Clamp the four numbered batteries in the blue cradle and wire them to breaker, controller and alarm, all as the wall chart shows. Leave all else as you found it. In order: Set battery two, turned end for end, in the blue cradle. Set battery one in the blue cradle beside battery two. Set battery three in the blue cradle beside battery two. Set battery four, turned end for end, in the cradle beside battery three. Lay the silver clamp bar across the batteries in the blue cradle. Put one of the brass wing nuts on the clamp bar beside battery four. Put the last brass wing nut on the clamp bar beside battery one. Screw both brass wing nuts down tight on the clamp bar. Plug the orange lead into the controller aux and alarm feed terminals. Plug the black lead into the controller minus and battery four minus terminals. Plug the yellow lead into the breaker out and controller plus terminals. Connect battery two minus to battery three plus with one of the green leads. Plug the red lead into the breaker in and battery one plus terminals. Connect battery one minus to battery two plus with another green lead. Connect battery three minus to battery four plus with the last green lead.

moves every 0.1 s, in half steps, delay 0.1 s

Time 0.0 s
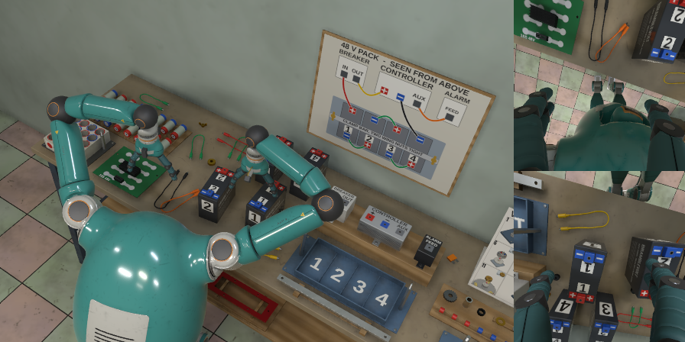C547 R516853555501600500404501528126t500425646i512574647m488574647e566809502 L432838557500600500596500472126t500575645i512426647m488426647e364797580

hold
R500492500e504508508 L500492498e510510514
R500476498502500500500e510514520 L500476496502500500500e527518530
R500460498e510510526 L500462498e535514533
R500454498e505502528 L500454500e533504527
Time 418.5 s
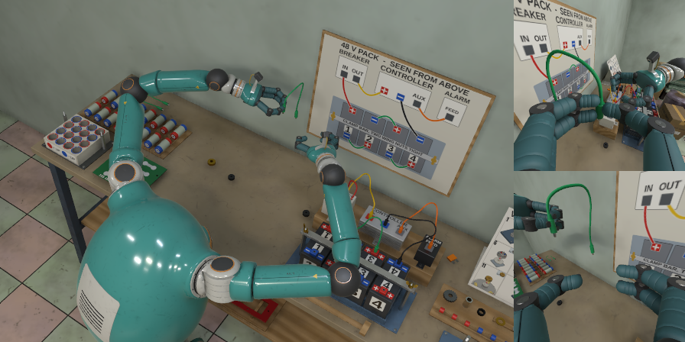C547 R561812575486525596599500514042t500470630i512529631m488529630e573821448 L539795592594524477477498403003t500512631i512493631m488490632e413805618

hold
hold
hold
R500500500 L500500500502500500500
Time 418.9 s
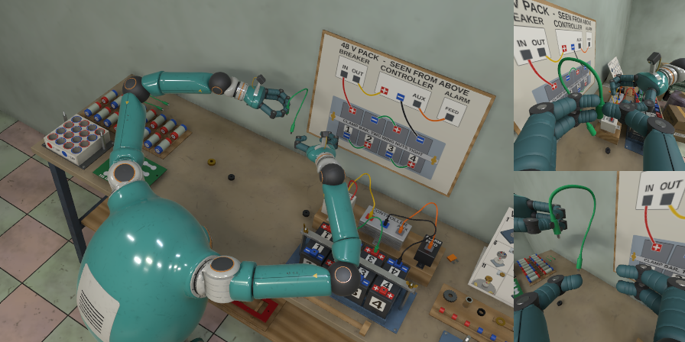C547 R561812575486525596599500514042t500470630i512529631m488529630e573821449 L540795591595522478478499402003t500512631i512493631m488490632e415804618

hold
L500500500500500500500
hold
hold
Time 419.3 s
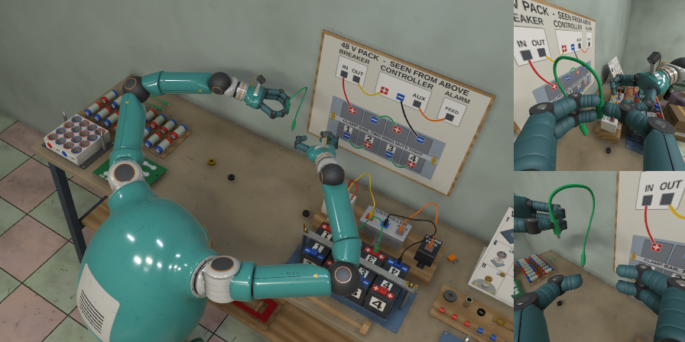C547 R561812575486525596599500514042t500470630i512529631m488529630e573821449 L540795591595522478478500402003t500512631i512493631m488490632e415804618

hold
hold
hold
hold
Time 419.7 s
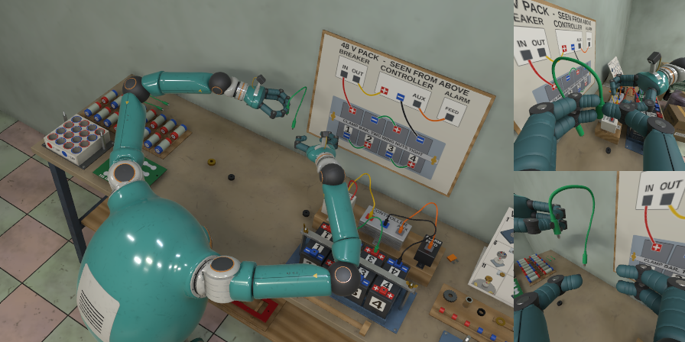C547 R561812575486525596599500514042t500470630i512529631m488529630e573821449 L540795591595522478478500402003t500512631i512493631m488490632e415804618

hold
hold
hold
hold
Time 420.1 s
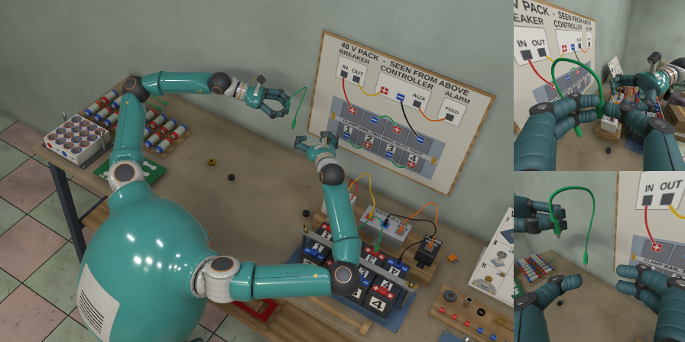C547 R561812575486525596599500514042t500470630i512529631m488529630e573821449 L540795591595522479478500402003t500512631i512493631m488490632e415804618

hold
hold
hold
hold
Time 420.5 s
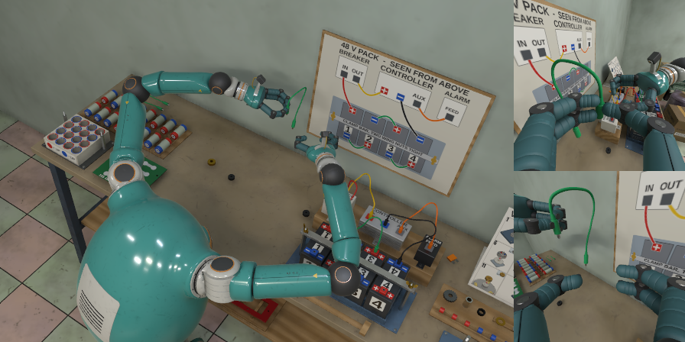C547 R561812575486525596599500514042t500470630i512529631m488529630e573821449 L540795591595522479478500402003t500512631i512493631m488490632e415804618

hold
hold
hold
hold
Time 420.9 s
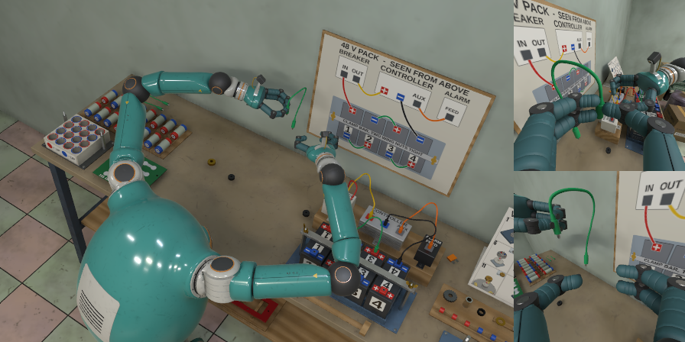C547 R561812575486525596599500514042t500470630i512529631m488529630e573821449 L540795591595522479478500402003t500512631i512493631m488490632e415804618

hold
hold
hold
hold
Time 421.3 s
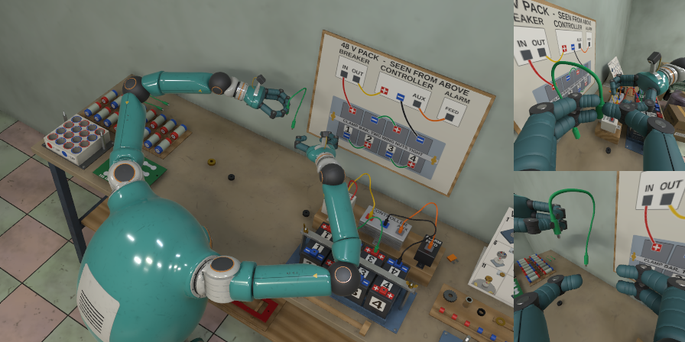C547 R561812575486525596599500514042t500470630i512529631m488529630e573821449 L540795591595522479478500402003t500512631i512493631m488490632e415804618

hold
hold
hold
R482526526504504500500
R463550555508508500500
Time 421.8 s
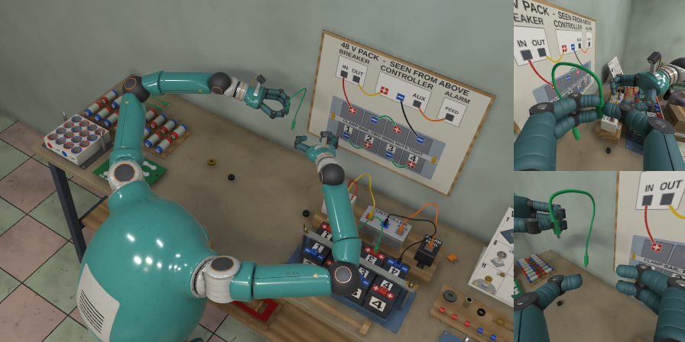C547 R561812575486525596599500514042t500470630i512529631m488529630e573821449 L540795591595522478478500402003t500512631i512493631m488490632e415804618

R451560565510506502500
R451558561510506502500e505566566
R459552553508506500500e503590566
R481528530506506500500e499562542
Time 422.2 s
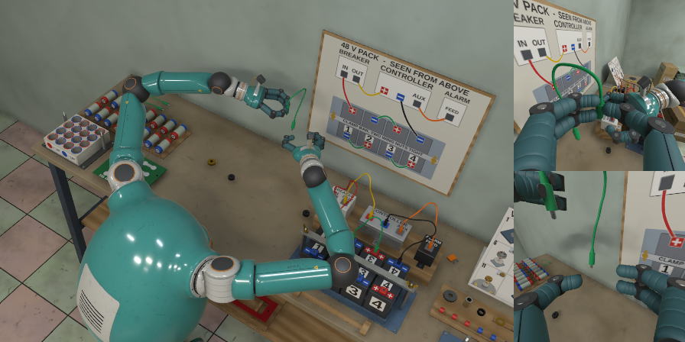C547 R551823588490518598600500510042t500470630i512529631m488529630e574828460 L540795591595522479478500402003t500512631i512493631m488490632e415804618

hold
R500496500 L498496498
hold
hold
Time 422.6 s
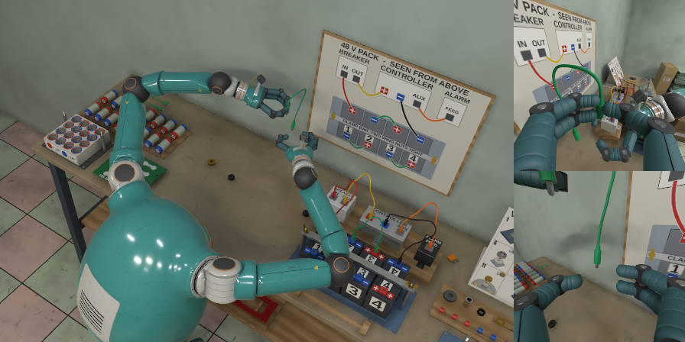C547 R549827592493516598600500507042t500470630i512529631m488529630e574835465 L540795591595522479478500402003t500512631i512493631m488490632e415804618

R500500502498500502500t500502500i500499500m500499500
R498492514490498506500t500506500i500495500m500495500
R498486526480498510500
R499482532476498512500i500495500m500495500
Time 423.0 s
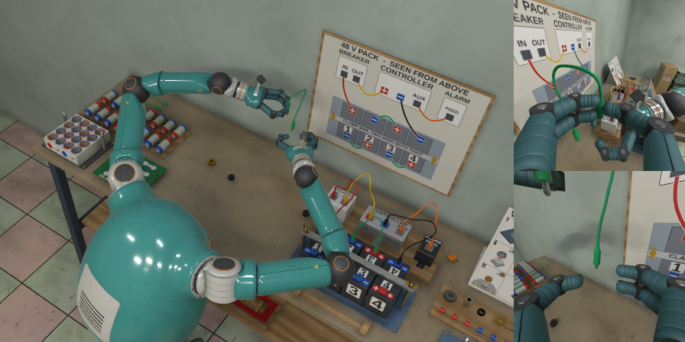C547 R549826593492519598600502508039t500472630i512528631m488528630e574833467 L540795591595523479478500402003t500512631i512493631m488490632e415804618

R497484532476498510500t500502500i500495500m500495500
R495490534480498508500t500502500i500495500m500495500
R495496534486500506500i500495500m500495500
R498500522t500503500i500495500m500495500
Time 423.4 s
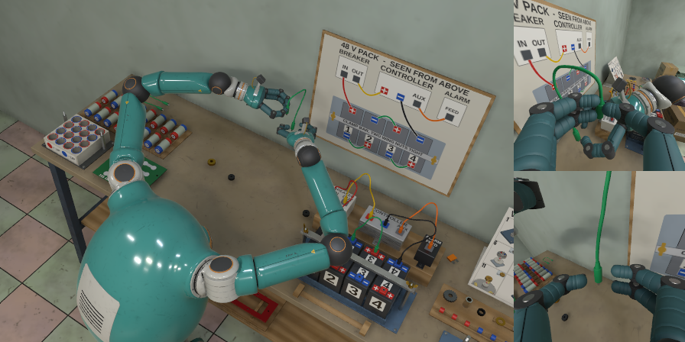C547 R548824600488534593599512508029t500476630i512522631m488522630e571824476 L540795591595522479478500402003t500512631i512493631m488490632e415804618

R500500508t500503500i500495500m500495500
R502500500500500500500t500504500i500495500m500495500
Rt500504500i500495500m500495500
R500500500t500504500i500495500m500495500
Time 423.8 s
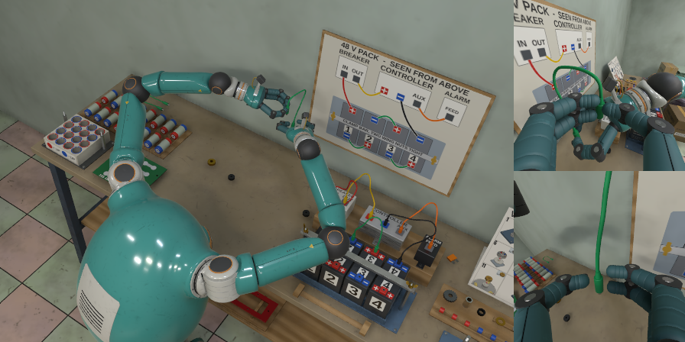C547 R548824603488537592599513508020t500479630i512516631m488516630e570823480 L540795591595522479478500402003t500512631i512493631m488490632e415804618

Rt500504499i500495500m500495500
Rt500504499i500495500m500495500
Rt500504500i500495500m500495500
Rt500504500i500495500m500495500
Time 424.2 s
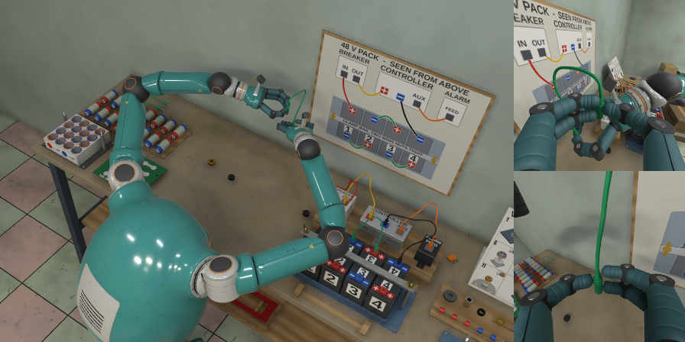C547 R548824603488537592599513508010t500484629i512510631m488511630e570823480 L540795591595522478478500402003t500512631i512493631m488490632e415804618

Rt500500499i500499500m500499500
Rt500510494i500492495m500492495
Rt500519487i500485490m500485490
Rt500524482i500480486m500480486
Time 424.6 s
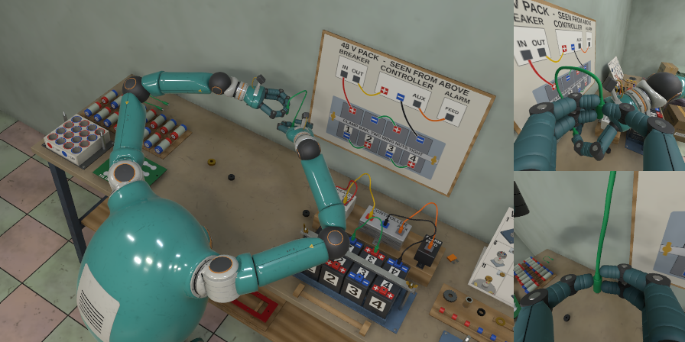C547 R548824603488537592599513508006t500485629i512508631m488509631e570823480 L540795591595522479478500402003t500512631i512493631m488490632e415804618

hold
Rt500522484
hold
R504498492502500498500 L502506502
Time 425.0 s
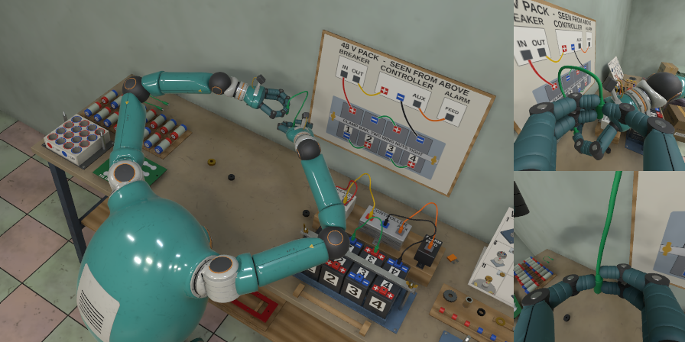C547 R548824603488537592599513508003t500488628i512507630m488509630e570823480 L540795591595522479478500402003t500512631i512493631m488490632e415804618

R525490460512504490500 L512544512500494498500e496500500
R547482425520506480500 L520586522500486494500e496506502
R552480413522506476500 L522596520500486494500e504528510
R549480419522506478500 L520590518500488494500e516558520
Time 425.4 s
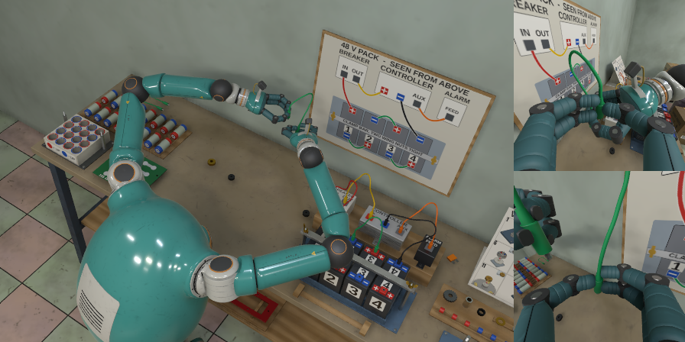C547 R553822595493530595600505506003t500488628i512507630m488509630e573824469 L543805594597520484483500401003t500512631i512493631m488490632e414805618

R537486437518504482500 L516572518500490494500
R519492468 L510538512
R504494492504500498500e498490488
Re498492500
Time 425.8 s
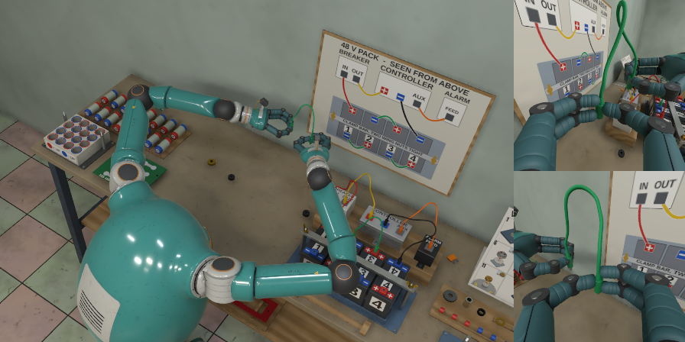C547 R562818582499519598600491502003t500488628i512507630m488509630e574825453 L547820597598517490490501401003t500512631i512493631m488490632e417816621

hold
hold
hold
hold
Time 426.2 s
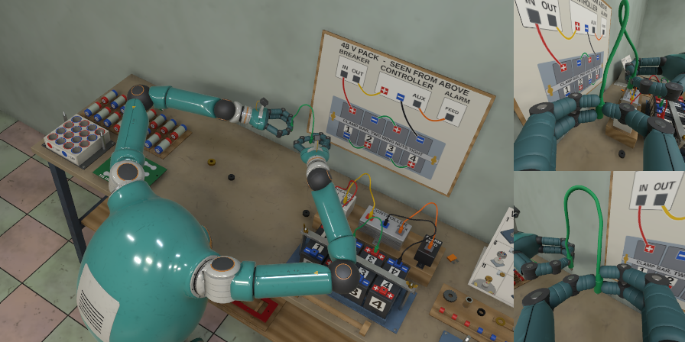C547 R561818582499518598600491502003t500488628i512507630m488509630e574824453 L547819598598517490490501401003t500512631i512493631m488490632e417816621

hold
B499498500
B496495500
L500500498 B493490500
B490485500
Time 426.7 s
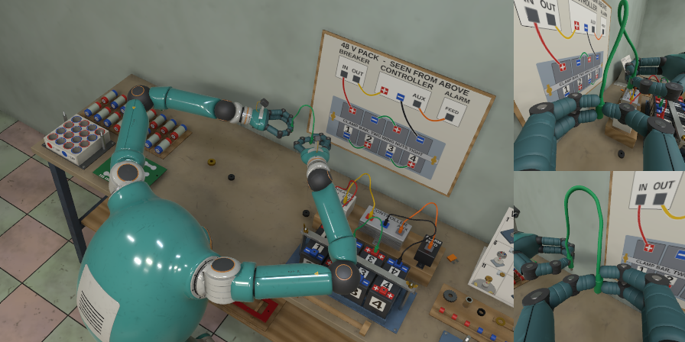C547 R562818580499518598600491502003t500488628i512507630m488509630e574824452 L547820596598517490490501401003t500512631i512493631m488490632e417816620

B487481500
B485478499
B483474499
B481471500
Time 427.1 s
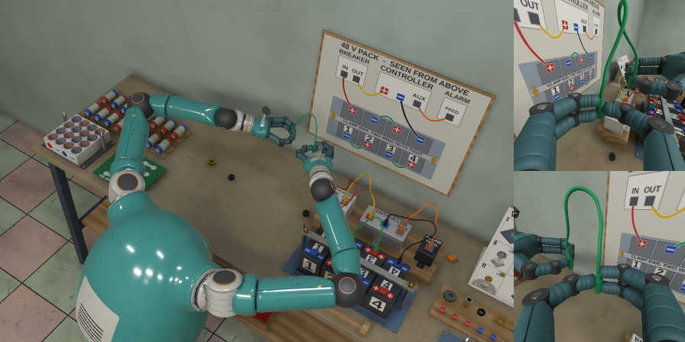C547 R563818569499518598600491502003t500488628i512507630m488509630e575824442 L548819585598517490490501401003t500512631i512493631m488490632e418816611

B478468500
B477466500
B476465499
B475464499
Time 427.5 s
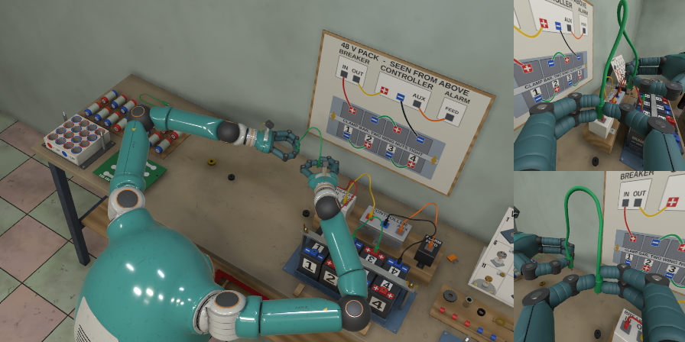C547 R566818552499518598600491502003t500488628i512507630m488509630e578824426 L551819568598517490490501401003t500512631i512493631m488490632e421816594

B475463500
B475462500
B475463499
B476465499
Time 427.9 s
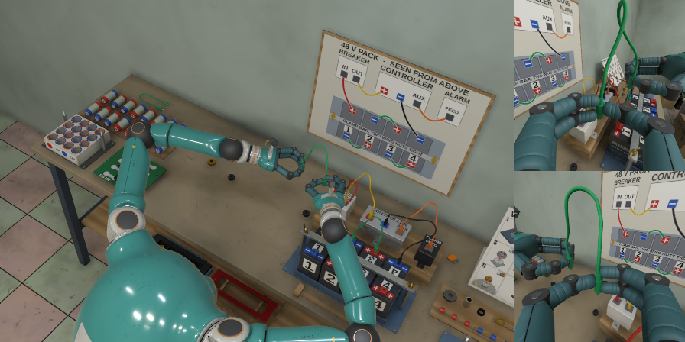C547 R569818532500518598600491502003t500488628i512507630m488509630e580824406 L554819548598517490489501401003t500512631i512493631m488490632e424816575

B477466500
B479468500
B480471500
B482474500
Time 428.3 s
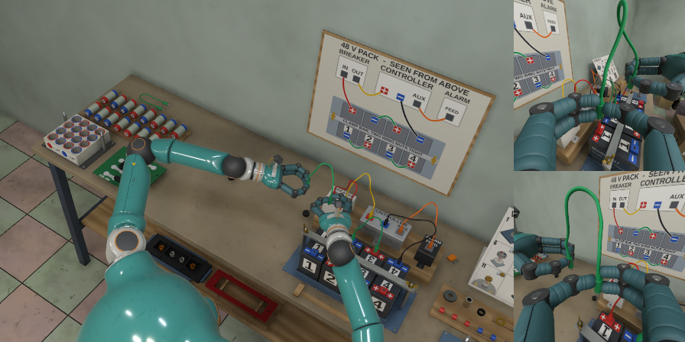C547 R571818514500518598600491502003t500488628i512507630m488509630e583824388 L556819530598517490489501401003t500512631i512493631m488490632e426816557

B485477500
B487481499
B490485499
B493489500
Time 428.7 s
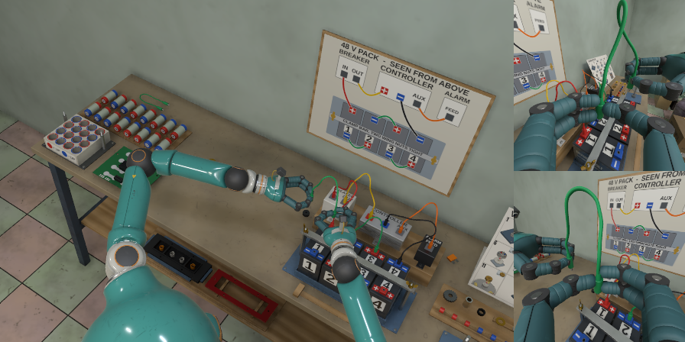C547 R573818503500518598600491502003t500488628i512507630m488509630e584824375 L558819519598517490489501401003t500512631i512493631m488490632e428816544

L500500502498500500500 B496494500
hold
hold
hold
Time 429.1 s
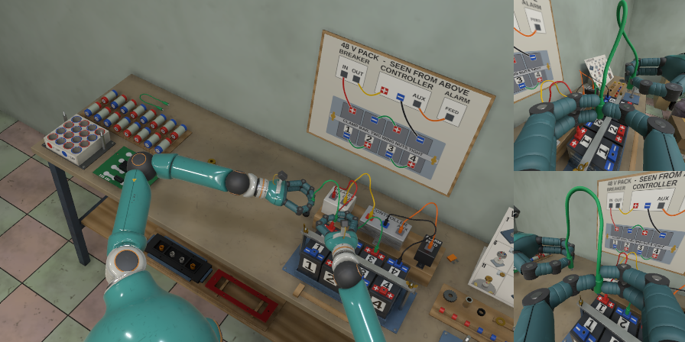C547 R573818500500518598600491502003t500488628i512507630m488509630e585824371 L559819516598517489489500401003t500512631i512493631m488490632e429816541

hold
hold
R508522494498496500500 L506520488498498500500
R514548490494492500500 L512544478498496502500
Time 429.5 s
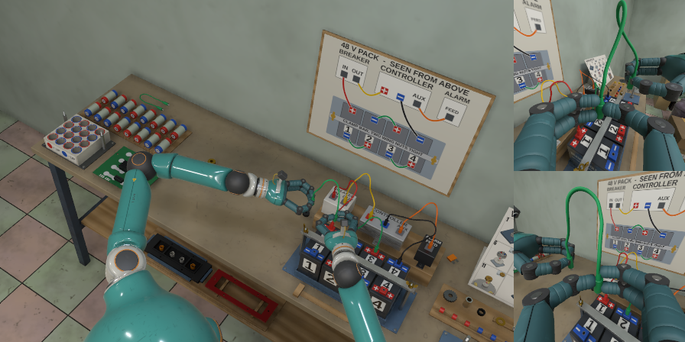C547 R573818500499518598600491502003t500488628i512507630m488509630e585824372 L559819516598517490490500401003t500512631i512493631m488490632e429816541

R524572486492488498500 L519568468496496502500
R528584481490484498500 L523578460496494502500
R528594479488484498500 L523588460496492502500e544584499
R522594482490484498500 L519586464496494502500e538582493
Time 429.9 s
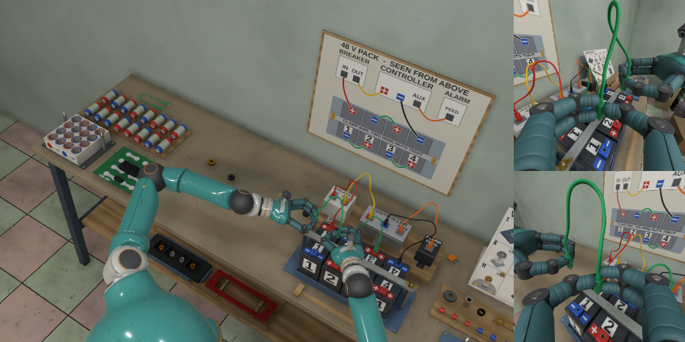C547 R578835497490525596599491512003t500488628i512507630m488509630e585827367 L563835509598519493493497400003t500512631i512493631m488490632e436830542

R514588488 L514582474e524590490
R506576496498496498500 L508574488498498500500e510592488
R502560500 L502560496e502580488
R500546500 L498546500e496562488
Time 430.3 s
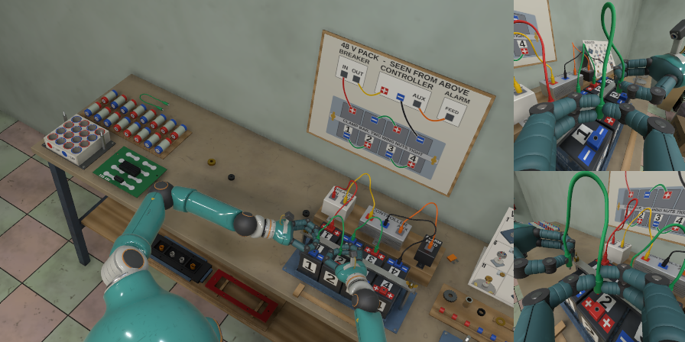C547 R581853494485529595598491518003t500488628i512507630m488509630e585838365 L566853504598519495496495400003t500512631i512493631m488490632e442849540

R500524498 L500524500e496534492
hold
hold
hold
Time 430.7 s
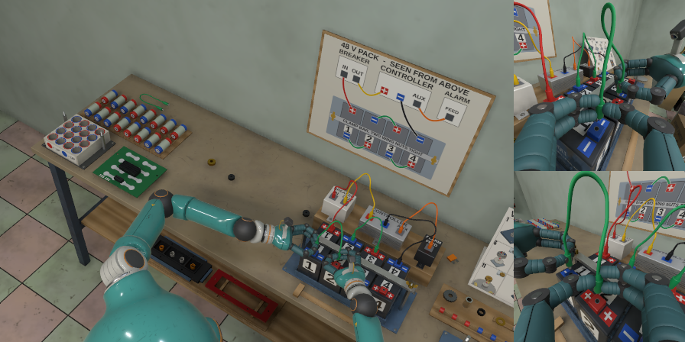C547 R581858494485529595598491518003t500488628i512507630m488509630e585841365 L566857504598519495496495400003t500512631i512493631m488490632e441857538

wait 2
R500512500 L498508500506502504500
R500522500 L496518502510502506500e498498500
R500522500 L498518502508502504500e498512498
R500514500 L500514500e500520496
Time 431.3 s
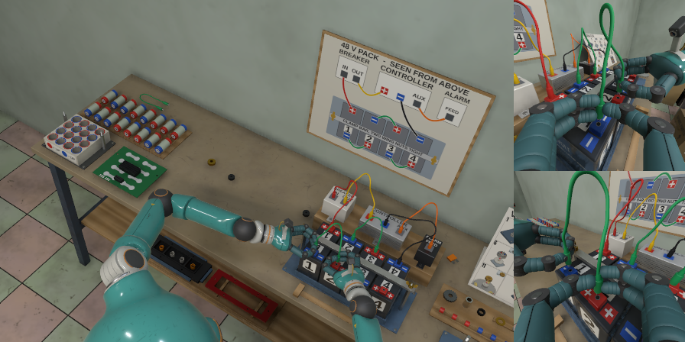C547 R581861494485529594598491518003t500488628i512507630m488509630e585843365 L565859505597522495495499400003t500512631i512493631m488490632e441856539

R500514500 L500514500
R500514500 L500516500
R500520500 L500520500
R500524502 L500524500t500480485i500515490m500519488e496526490
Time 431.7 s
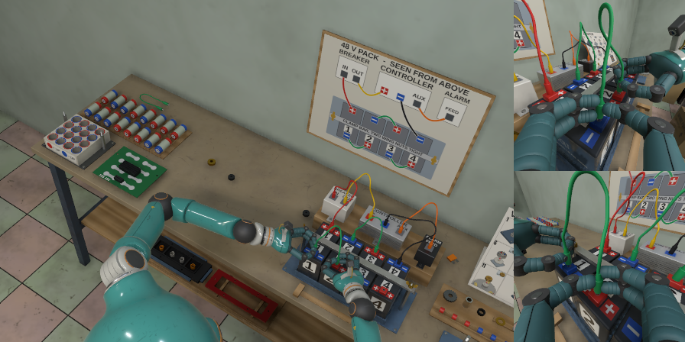C547 R581864494485529595598490518003t500488628i512508630m488509630e585845365 L565862504598522495495500400003t500512631i512493631m488490632e441860538

R500528502 L500532500t500478482i500517488m500521486e496534488
R500532500 L500536500t500476480i500519487m500523485e496534490
R500532500 L500540500t500475479i500519486m500524484e496532490
R502538502 L500538500e496528490
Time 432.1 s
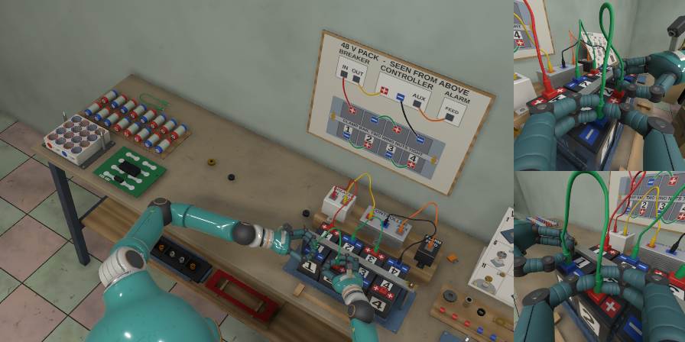C547 R581865494485527595598490518003t500488628i512508630m488509630e584847365 L565864504598520495494501400003t500512631i512492631m488490632e440865536

Li500520486e496524492
R502536500
R502526500 L502528502
R500516500 L502518502e500508498
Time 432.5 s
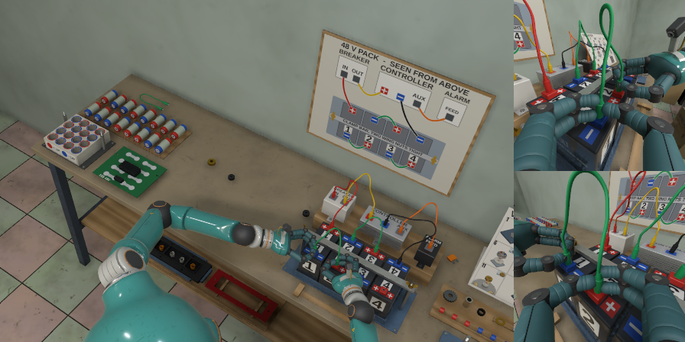C547 R581865494486527595598489518003t500488628i512508630m488509630e584848365 L565864504598520495494501400003t500511631i512492631m488489632e440867535

R500508500 L500510502
R500502500 L500502502
R500500500
hold
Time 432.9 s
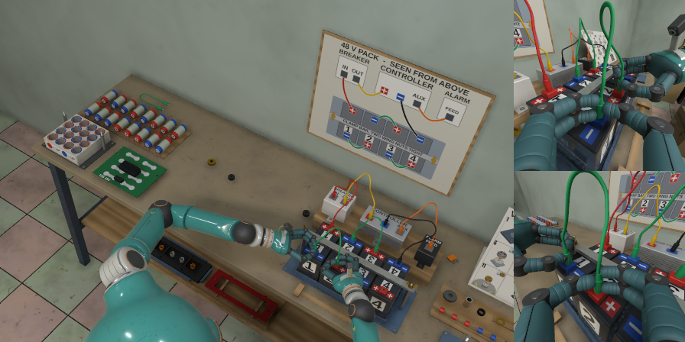C547 R581865494485529595598491518003t500488628i512507630m488509630e584846365 L565864504597522495495500400003t500511631i512492631m488490632e441867535

hold
Rt500519486i500483488m500482488 Lt500478481i500517487m500521485
Rt500509494i500494494m500493494 L500500500t500489490i500506494m500510492
Rt500496500i500507499m500506499 Lt500504498i500493498m500496497
Rt500491502i500512500m500511500 Lt500510499i500488500m500490499
Rt500490502i500513501m500512501 Lt500511500i500487501m500489499
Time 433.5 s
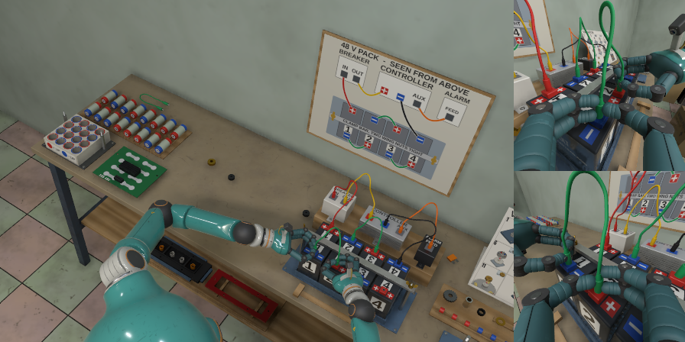C547 R581865494485529595598491518005t500487628i512509630m488510630e584846365 L565864504597522495495500400005t500512630i512491630m488489631e441867535

Rt500492502i500509501 Li500491501m500492500
Rt500497500i500503500m500503500 Lt500503500i500496500m500497500
hold
Rt500501500m500499500 Lt500499500i500501500
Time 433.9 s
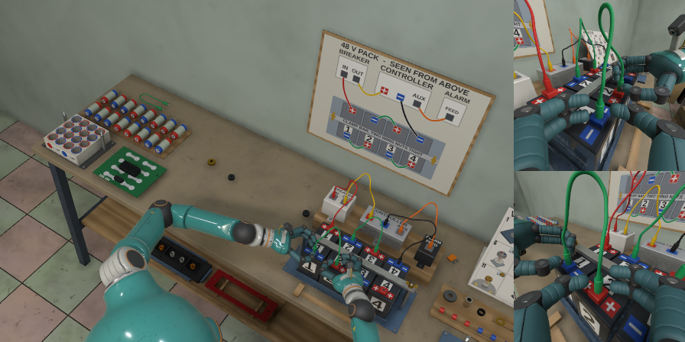C547 R581865494485529595598490518026t500478629i512521631m488521631e584846365 L565864504597522495495500400026t500522630i512479631m488480630e440867535

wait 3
R500500500
hold
L500500500
hold
R502500496 L496498500
R502498492 L492498502
R502496484 L484496502
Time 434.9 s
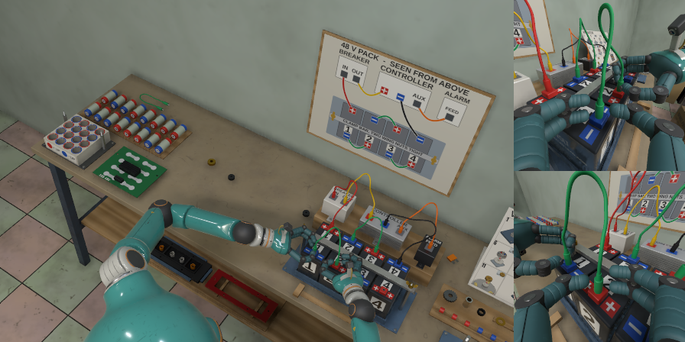C547 R581865494485529595598490518025t500479630i512520630m488520631e584846364 L565863504597522495495500400024t500521630i512480631m488479631e440867536

R504492476 L476492500
R505486470 L468486501
R505476466 L466476503
R503462468 L468464503
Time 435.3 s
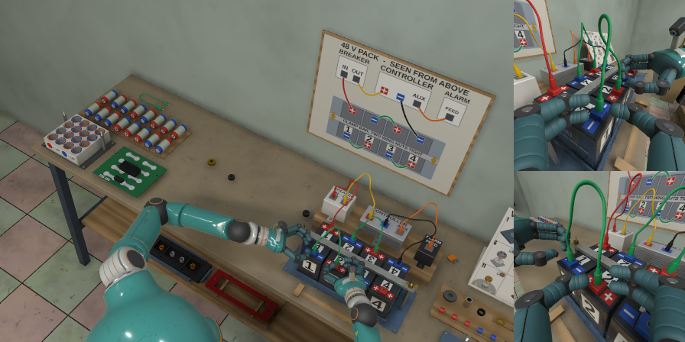C547 R582863489485529595598490518025t500479630i512520630m488520631e584845360 L560861505597522495495500400024t500521630i512480631m488479631e436865537

R504448476 L476450502
R502454486 L486454500
R502478494 L494476500
hold
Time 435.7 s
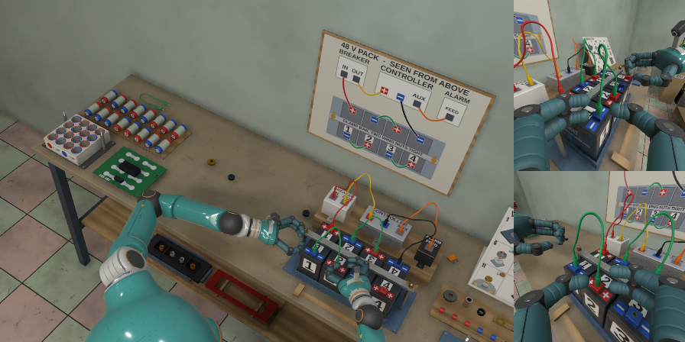C547 R582853483485529594598490518025t500479630i512520630m488520631e583840354 L554852505597522495495500400024t500521630i512480631m488479631e432859539

hold
hold
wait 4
R498494500t500491500i500508500m500509500 L490478504t500498499i500502499m500502499
R498486500i500509500 L480458510496496502500t500490495i500508497m500508497
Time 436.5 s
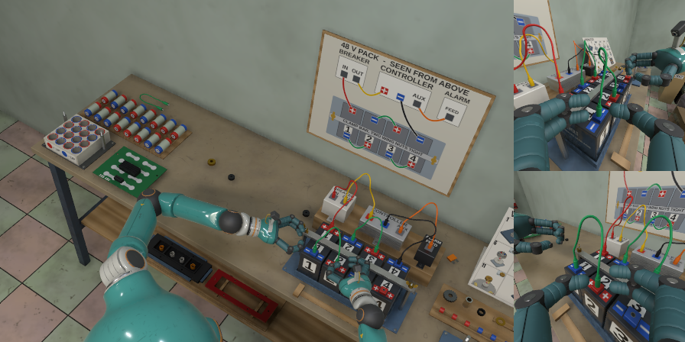C547 R583853483485529595598490518025t500479630i512520630m488520631e583840354 L554851505597522495495500400024t500521630i512480631m488479631e432858540

R500478500e500484502 L470466515486482510500t500496498i500503499m500503499
R500474500e500482500 L462492517474468520500t500489494i500509496m500509496
R500472500i500501500e500484502 L452504521464458525500t500501501i500501500m500501500e504480504
R500474500e502486504 L442510527460452527500t500494498i500506498m500506498
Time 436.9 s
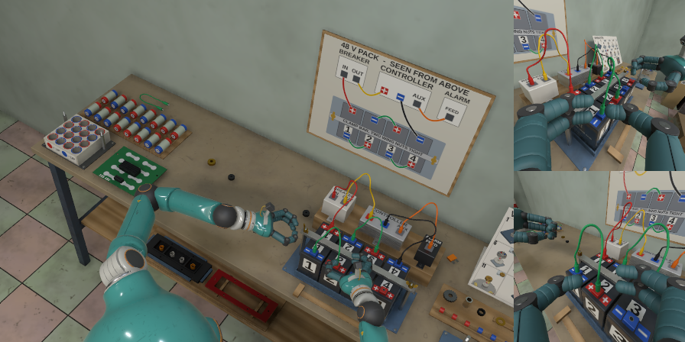C547 R582848484485529595598490518042t500470630i512529630m488529631e583837354 L548845508595529504508490401012t500514626i512486629m488485629e431853541

R500470502e500486500 L435512531458450527500t500506504i500495503m500496503
R498470502500500502500e500486502 L433514533458450527500
R498468502502500502500 L431512535458448527500
R498478500 L431520535458448527500
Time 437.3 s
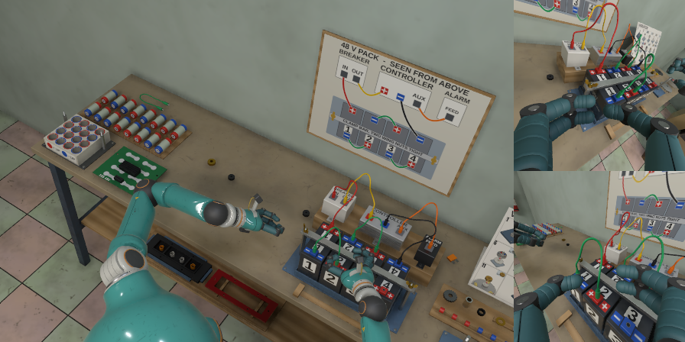C547 R582841484485529595598491518042t500470630i512529630m488529631e583833355 L534848515582551525546466418012t500515628i512486629m488485629e430847542

R498468502502502502500 L431514537460448523500
R498470502 L429516539458446521500
R498472502500502504500 L425518539458446521500
R500470502 L425518539460446521500e456462503
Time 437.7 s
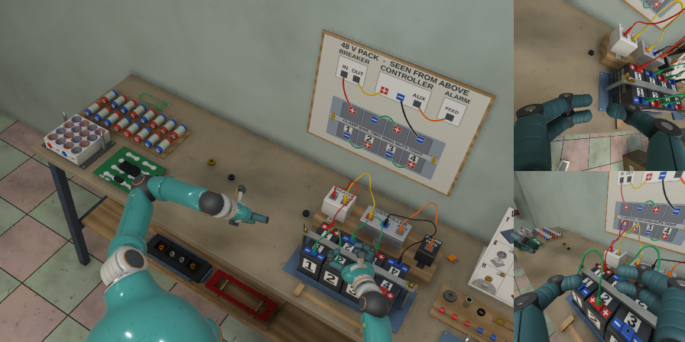C547 R582836484485528595598492518042t500470630i512529630m488529631e583831355 L517853523560573533578456456017t500518629i512483630m488483630e428843542

R500472500 L423518541460446519500e434446501
R498472500502500502500 L421518543460444515500e428446493
R496472502 L419520544460442515500
R498468502502500502500 L417520546462442513500
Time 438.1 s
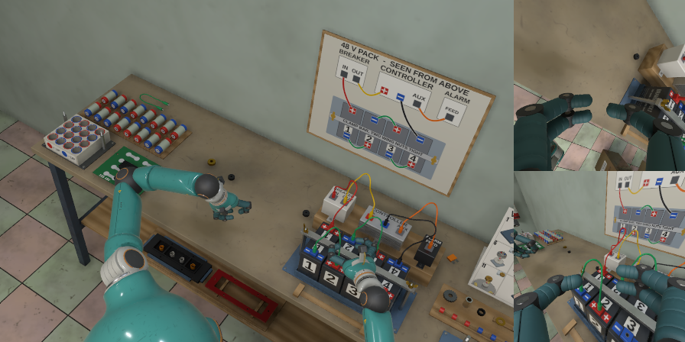C547 R582830484485527595598494517042t500470630i512529630m488529631e583829356 L500857532536589527592461505017t500518629i512483630m488483630e415834542

R498474502500502502500 L413524548462442511500
R498472502500502502500 L407522550464442511500
R498470502 L401524552464442509500
R498472502500500502500 L397526554464442507500
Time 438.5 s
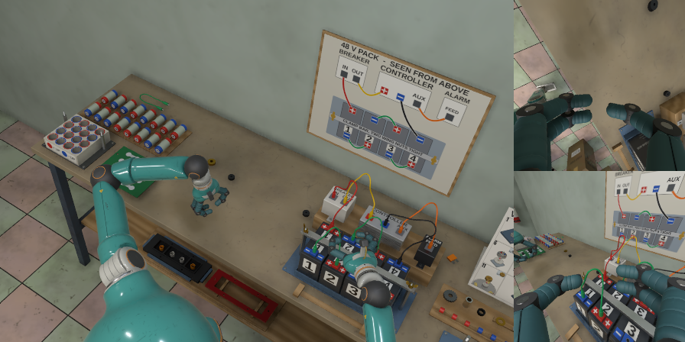C547 R581823485486526595599495516042t500470630i512529630m488529631e583826357 L480862542519597512581478554017t500518629i512483630m488483630e398828537

R498472502 L395526554466444505500
R498472500502502502500 L393526556468444503500e457368421
R498472500502502502500 L389526558472450501500e485392432
R498472502 L385524558476458498500
